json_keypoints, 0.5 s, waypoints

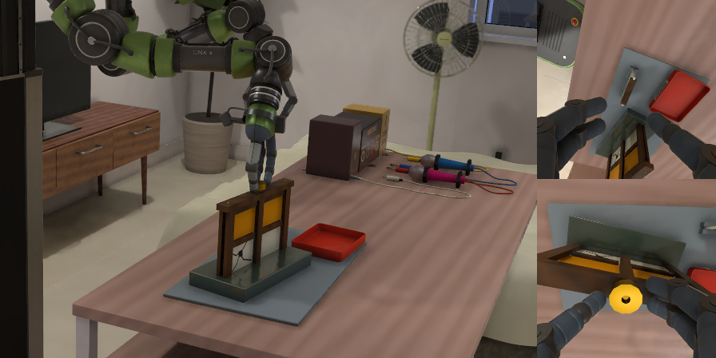R 641 -39 206, -1 3 -100, -25 97 3, 39, tips 0 -29 145, 12 27 146, -12 27 147. L 502 244 263, 8 -19 -98, 92 39 0, 39, tips 0 29 146, 12 -27 147, -12 -27 147. Base. Camera 1440 -1504 700, -45 85 -28, 87 48 6
{"right": {"points": [641.7, -43.2, 326.4, 648.1, -67.9, 205.5, 633.5, -11.0, 207.4], "thumb": [0.0, -28.7, 145.5], "index": [11.5, 27.2, 146.2], "middle": [-11.5, 27.1, 146.7]}, "left": {"points": [491.8, 266.4, 380.4, 528.8, 255.0, 263.0, 474.3, 232.1, 263.0], "thumb": [0.0, 28.9, 145.6], "index": [11.5, -27.4, 146.6], "middle": [-11.5, -27.3, 146.6]}, "base": [0.0, 0.0, 0.000]}

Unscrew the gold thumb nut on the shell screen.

{"right": {"points": [639.4, -42.1, 326.9, 617.7, -57.2, 206.2, 665.4, -22.5, 207.7], "thumb": [0.0, -27.9, 145.7], "index": [11.5, 26.7, 146.1], "middle": [-11.5, 27.1, 146.8]}, "left": {"points": [491.2, 265.5, 380.9, 528.5, 254.3, 263.5, 473.2, 231.0, 263.5], "thumb": [0.0, 29.6, 145.6], "index": [11.5, -27.7, 146.7], "middle": [-11.5, -27.7, 146.7]}, "base": [-0.1, -0.2, 0.000]}
